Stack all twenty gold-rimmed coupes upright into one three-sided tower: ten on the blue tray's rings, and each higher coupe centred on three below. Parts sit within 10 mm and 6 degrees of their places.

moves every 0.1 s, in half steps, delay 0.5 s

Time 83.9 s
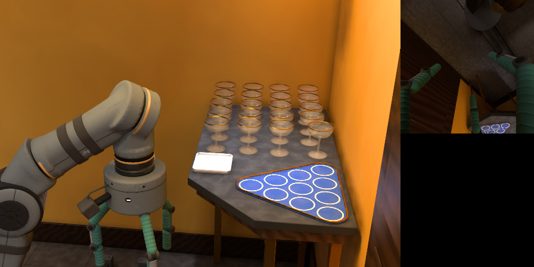C524 R476644427500600500401501513128e429606420

hold
R500498500
R500492500e500492500
R500482500e500482500
R500472500e500472500
R500466500e500464500
R500458500e500460500
R500450500e497456503
R501444499e493454507
R500446500e494454506
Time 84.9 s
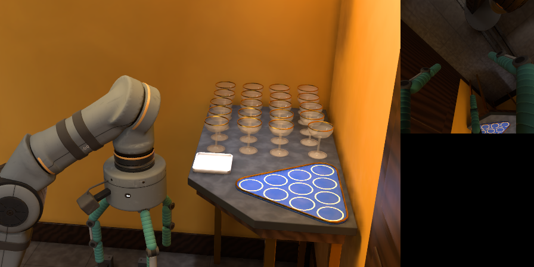C524 R476641427501600500401501513128e429602420

R501450501e497456503
R503450500e499456501
R501452499e500456500
R500452500e499456499
R500454500e499456499
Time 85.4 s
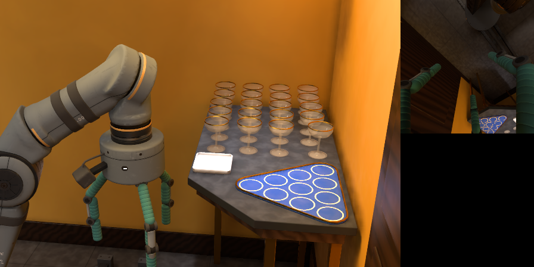C524 R475628427502600500401502513128e428590421

R501452501e500456500
R501452501e500456500
R500452500e499456499
R500452500e499456499
R501452499e499456499
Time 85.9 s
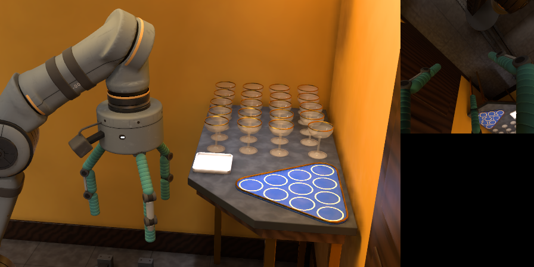C524 R476616427502600500401502513128e428578421

R501450501e499456501
R501450501e499456501
R500452500e500456500
R501452499e499456499
R501452499e499456499
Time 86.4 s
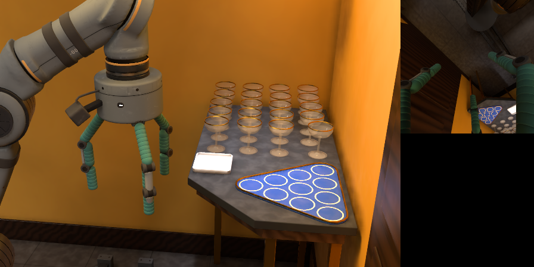C524 R476603427502600500401502513128e428565421

R501450501e499456501
R501450501e499456501
R500452500e499456499
R500452500e500456497
R501456499e501456496
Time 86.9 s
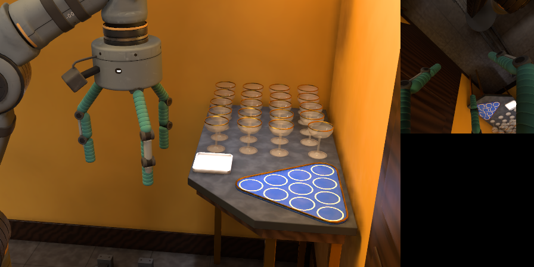C524 R476591427502600500401502513128e428553421

R501462499e506458494
R501472501e503466494
R500482500e500478497
R500490500e500492500
hold
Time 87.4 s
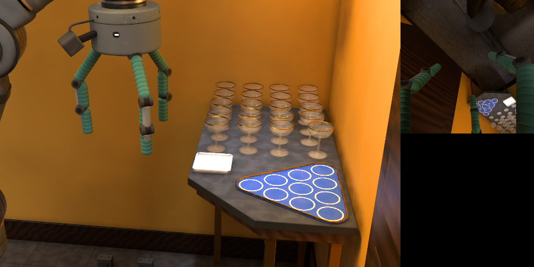C524 R476578427502600500401502513128e429540421

hold
hold
hold
R499500499
hold
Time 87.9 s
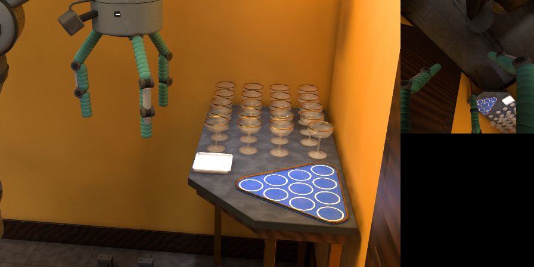C524 R476574427500600500401501513128e429535420

R500502497499502501500
R500504494497506500500
R500504492496508501500
R497504492496508501500
R500506489494510500500
R500508486493512501500
R499508484493514501500e500500494
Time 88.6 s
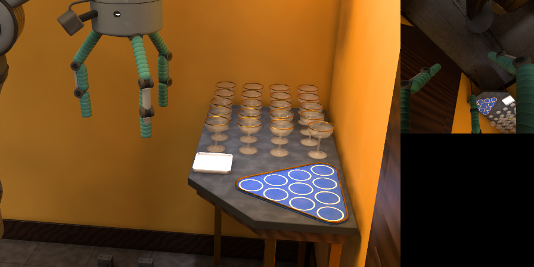C524 R476574427500600499401500514128e429535420

R500510483492514500500e499500493
R499510479490516501500e497498497
R499510479489518500500e497498500
R501512479487520499500e496498499
R501512476487522499500
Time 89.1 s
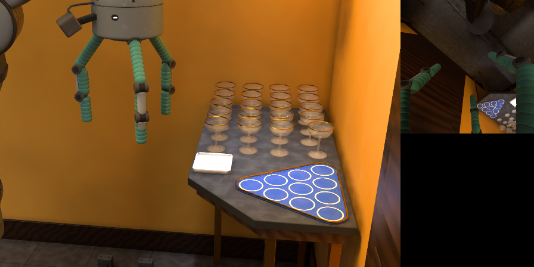C524 R476576424499600494403500523128e429535420

R501512473489522497500
R503512472487524496500
R504512473486524494500
R506512475484526493500e496500496
R507514473483526492500e496500493
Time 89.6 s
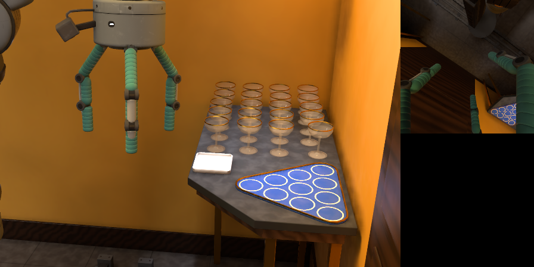C524 R476579418497599484408504540128e428535419

R509514469484526490500e496500496
R509514472484528487500e494498497
R509514475483530486500e493498496
R510516476484530484500
R510516476486530483500
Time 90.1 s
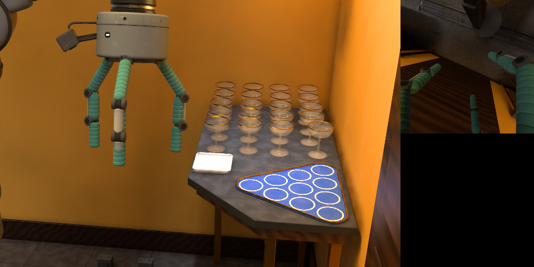C524 R477583410497596471422516561128e427535419

R508518480487532482500
R504520484489534480500
R501522487489536480500e499500496
R497524489487540479500e501502493
R493524487487544479500
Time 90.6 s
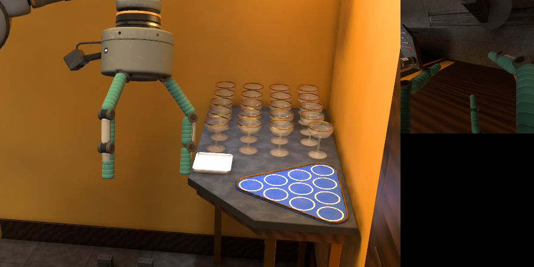C524 R479587403499591459442533575128e425534418

R486526489487546479500
R477526494487548479500
R473526496486552477500e508502503
R470524496483554477500e513504501
R467524496482554476500e513504507
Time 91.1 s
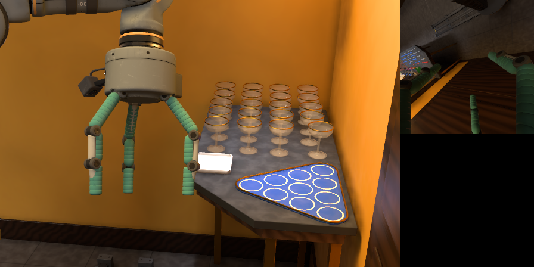C524 R480593399499586448478550584128e426535418

R466524500477552475500e511504511
R470524504476546473500e511506514
R483528508477536472500e510506516
R503538520483518469500e507506518
R530556544493490467500e501506521
